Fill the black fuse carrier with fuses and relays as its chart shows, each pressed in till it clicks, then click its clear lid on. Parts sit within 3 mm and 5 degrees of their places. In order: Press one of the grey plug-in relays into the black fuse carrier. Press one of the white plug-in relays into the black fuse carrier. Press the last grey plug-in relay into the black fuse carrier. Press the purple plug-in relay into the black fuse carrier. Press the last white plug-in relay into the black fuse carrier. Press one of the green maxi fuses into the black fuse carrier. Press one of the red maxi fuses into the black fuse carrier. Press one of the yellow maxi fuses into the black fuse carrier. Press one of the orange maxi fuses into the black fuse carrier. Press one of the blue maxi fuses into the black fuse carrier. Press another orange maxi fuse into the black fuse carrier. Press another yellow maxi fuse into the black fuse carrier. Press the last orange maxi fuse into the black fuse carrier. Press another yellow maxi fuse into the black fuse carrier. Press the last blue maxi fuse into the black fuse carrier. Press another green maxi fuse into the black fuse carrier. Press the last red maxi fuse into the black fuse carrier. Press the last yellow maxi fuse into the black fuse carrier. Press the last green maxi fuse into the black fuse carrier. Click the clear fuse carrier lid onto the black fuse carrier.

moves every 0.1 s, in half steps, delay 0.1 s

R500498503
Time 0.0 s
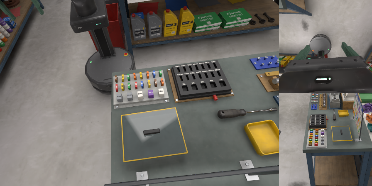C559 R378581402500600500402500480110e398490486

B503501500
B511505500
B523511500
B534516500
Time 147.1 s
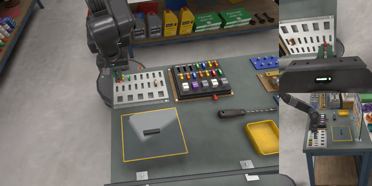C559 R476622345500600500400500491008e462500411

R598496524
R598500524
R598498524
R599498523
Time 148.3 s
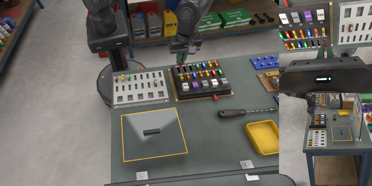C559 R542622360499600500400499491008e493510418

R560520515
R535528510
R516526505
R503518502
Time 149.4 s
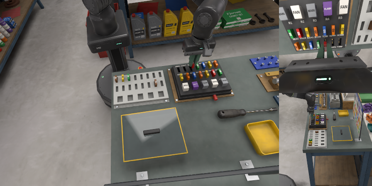C559 R552629363500600500400500491008e500516417

hold
hold
hold
R499504502
R499512502
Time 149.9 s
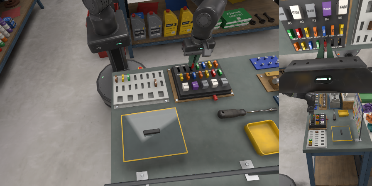C559 R552629363500600500400500491008e500516417

R499516502
R497516500
R497516500
R497522500
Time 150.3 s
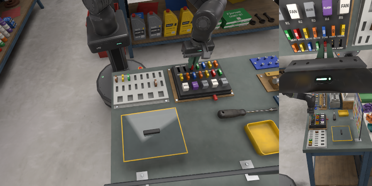C559 R552632363500600500400500491008e501517416

R497520500
R499524502
hold
hold
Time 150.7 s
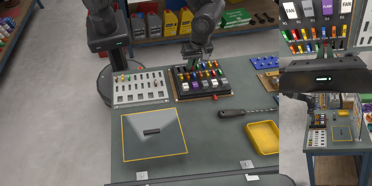C559 R552635363500600500400500491008e502518415

R497508500
R497500500
hold
R497498500
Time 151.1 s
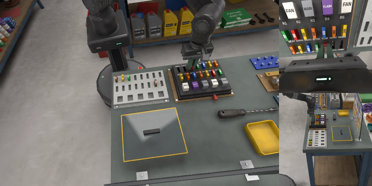C559 R552635363500600500400500491008e502518415

hold
hold
R497498500498500499511
hold
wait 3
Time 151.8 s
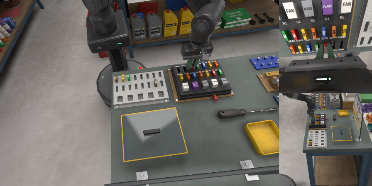C559 R552635362500600500400500491019e502518415

hold
R498494503
R499484502
R489472501
R470460499
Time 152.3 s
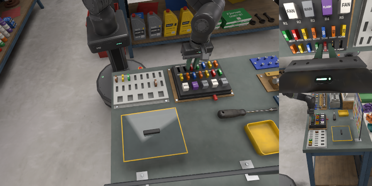C559 R551632362500600500400500491019e500516416

R441464497
R413480494
R397494495
R393498494
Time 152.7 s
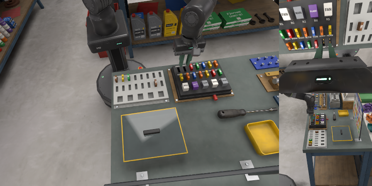C559 R537627361500600500400500491019e489508417

R390498494
R390498494
R391498492
R391498492
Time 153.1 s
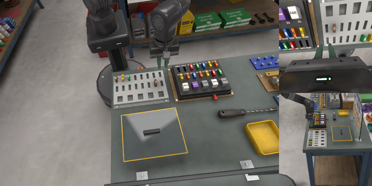C559 R513627360501600500400501491019e477503417

R390498494
R391500495
R394502495
R400504494
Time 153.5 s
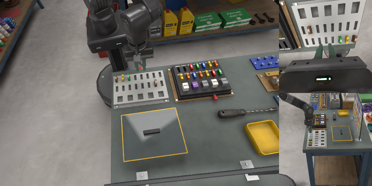C559 R489627358501600500400501491019e466499416

R415512494
R440524495
R463530499
R484524500
